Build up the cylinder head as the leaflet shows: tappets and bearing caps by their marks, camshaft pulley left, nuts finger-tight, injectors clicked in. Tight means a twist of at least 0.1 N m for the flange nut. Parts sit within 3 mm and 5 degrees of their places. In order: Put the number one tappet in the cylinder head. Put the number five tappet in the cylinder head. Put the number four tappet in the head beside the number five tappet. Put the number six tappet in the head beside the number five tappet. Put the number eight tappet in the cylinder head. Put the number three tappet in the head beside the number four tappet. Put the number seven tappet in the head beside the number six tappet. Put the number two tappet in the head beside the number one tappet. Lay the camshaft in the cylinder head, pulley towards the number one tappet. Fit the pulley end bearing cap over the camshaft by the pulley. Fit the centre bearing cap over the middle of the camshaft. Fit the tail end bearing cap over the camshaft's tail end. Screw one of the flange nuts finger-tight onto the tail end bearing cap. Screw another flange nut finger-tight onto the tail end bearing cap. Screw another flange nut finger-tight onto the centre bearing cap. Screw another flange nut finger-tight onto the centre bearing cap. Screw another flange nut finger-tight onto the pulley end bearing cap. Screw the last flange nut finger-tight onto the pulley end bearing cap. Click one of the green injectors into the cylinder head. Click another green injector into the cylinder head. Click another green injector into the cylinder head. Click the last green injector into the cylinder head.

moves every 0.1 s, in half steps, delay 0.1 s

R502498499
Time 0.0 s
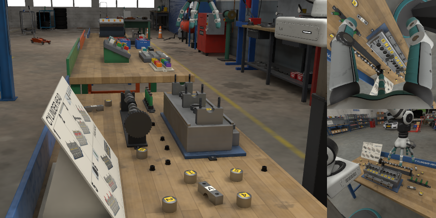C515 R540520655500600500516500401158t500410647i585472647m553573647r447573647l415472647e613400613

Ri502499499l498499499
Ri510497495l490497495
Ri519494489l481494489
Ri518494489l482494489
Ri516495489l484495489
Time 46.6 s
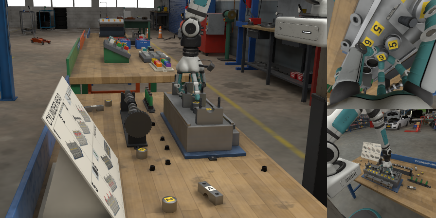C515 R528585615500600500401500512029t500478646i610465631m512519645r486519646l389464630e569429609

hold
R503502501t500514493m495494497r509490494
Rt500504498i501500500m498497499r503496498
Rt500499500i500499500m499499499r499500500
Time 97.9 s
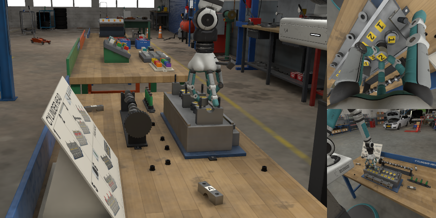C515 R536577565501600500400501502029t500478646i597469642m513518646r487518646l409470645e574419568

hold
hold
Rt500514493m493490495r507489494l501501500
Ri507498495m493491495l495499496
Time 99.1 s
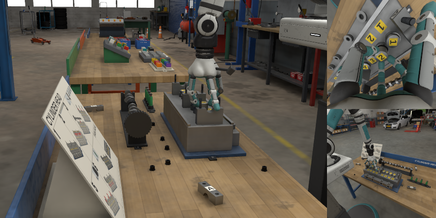C515 R537580565500600500400500502029t500478646i607466635m513518646r487518646l393465634e572421568

hold
R502504499
R501510497
R500516500
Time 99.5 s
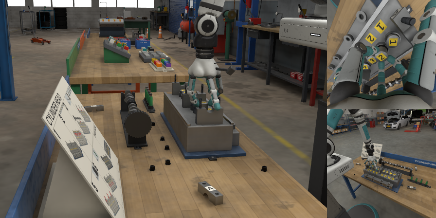C515 R537580565500600500400500502029t500478646i610464632m513518646r487518646l389464630e571422568

R501518502
R503516501
R503514501
R503506501
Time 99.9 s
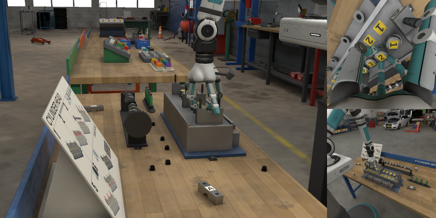C515 R537584564501600500400501502029t500478646i610464632m513518646r486518646l389464630e569425567

R503502501l499499499
Rr505493497
hold
Rt500511495m495493497r504495498
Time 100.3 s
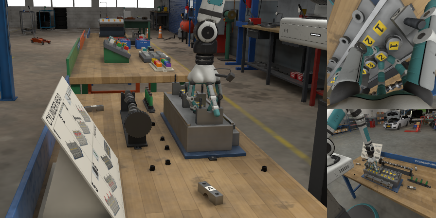C515 R536585564500600500400500502029t500477646i610464632m513518646r486518646l389464630e568425567

Rt500504498m498498499r501498499
Rt500499500m501500500r501500500l500501500
Rm500501500r500501500
Rt500500499m501501499r499501500
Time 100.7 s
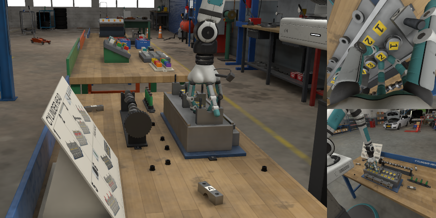C515 R536585564500600500400500502031t500476646i610464632m513519646r486518645l389464630e568425567

Rt500500499r499502500
Rt500498499m502503500r498504501l500499500
Rt500493500i501500499m504506501r495508502l499499499
Rt500491500i502499498m505507501r493511502l499499500
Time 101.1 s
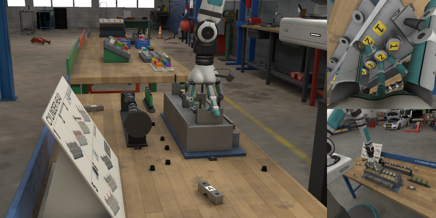C515 R536585564500600500400500502036t500473646i610464632m515520646r485520645l390464630e568425567

Rt500494501r495507501l498499499
Rr498503500
hold
R501494502500502500500m501501500
R501476502501508502500
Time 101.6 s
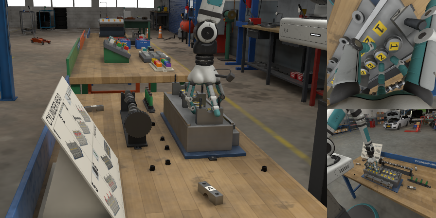C515 R537585564500600500400500502051t500466647i612464630m519527646r480528646l387463629e568425567

R499454503499520503500
R490430508498544505500i501500499
R476416515498568507500
R457424522497582510500
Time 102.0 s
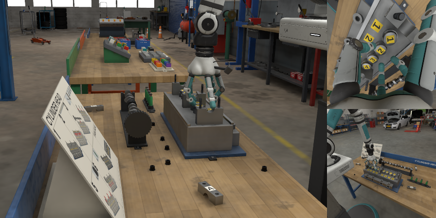C515 R535576565498600499402498520052t500466647i612464630m520527647r480528646l387463629e574419568

R444444527496588508500i502499498
R436466530495590508500
R433482531493588509500i502499498
R435496532491588510500
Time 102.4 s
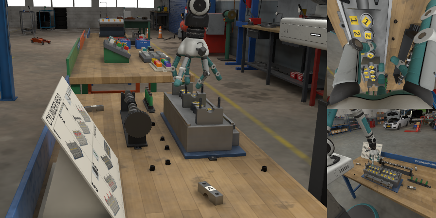C515 R524564570492600500433494574052t500466647i612464630m520527647r480528646l387463629e581413571

R437502532489588510500
R439508531487588511500
R438510529487588511500
R438514529484588510500
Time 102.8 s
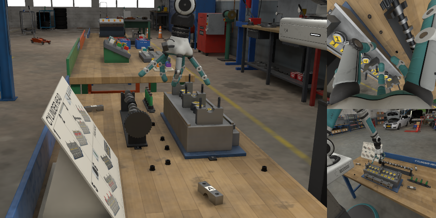C515 R509564577485599500493499600052t500466647i613463629m520527647r480528646l387463629e576417575

R438514529483588511500
R437516532483588511500
R435516532481586511500
R431522534479586512500
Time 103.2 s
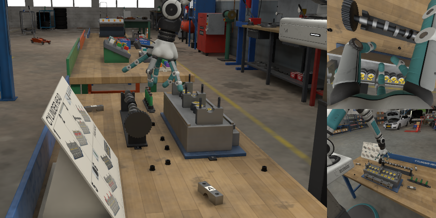C515 R495567583478598500555512583052t500466647i613463629m520527647r480528646l387463629e569424578

R431530532478584510500
R438548529478578510500
R449562525480568509500
R471558515488544507500
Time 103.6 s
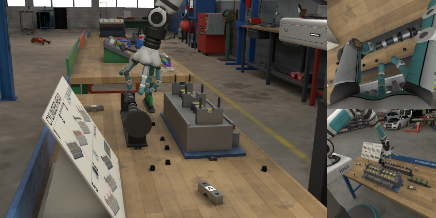C515 R480575589471596500591527533052t500466647i613463629m520527647r480528646l387463629e561435581

R491542505493522505500
R502520499
hold
hold
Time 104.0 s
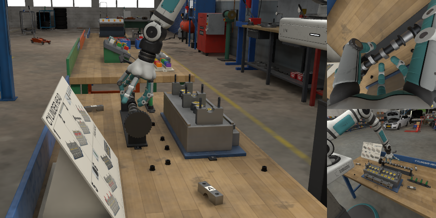C515 R476584591469595500595531510052t500466647i613463629m520527647r480528646l387463629e556443583

R503498501
R503498501500500500500
hold
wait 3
R502512499
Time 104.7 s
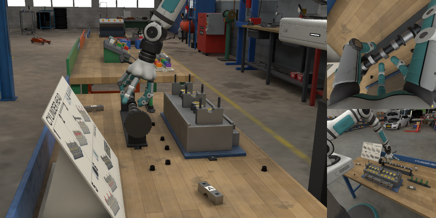C515 R476584591468595501594531510052t500466647i613463629m520527647r480528646l387463629e556443583

R500526500
R500534500
R503536501
R503532501
